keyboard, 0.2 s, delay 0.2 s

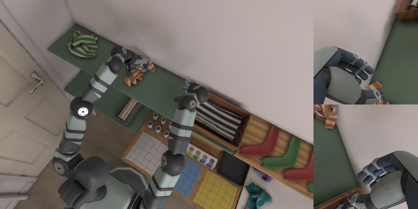R 192 779 437, 0 100 6, 0 -6 100, 27, tips 13 20 105, 18 59 106, 4 59 105, -10 59 102. L -29 786 565, 5 100 2, -86 5 -51, 26, tips 12 -20 104, 18 -59 105, 3 -59 105, -11 -59 102. Base. Camera 1431, 5 91 42, 100 -6 0

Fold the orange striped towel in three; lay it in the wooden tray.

R> d3 s1 x1 L> d3 s2 x1 B -1 29 -0.1
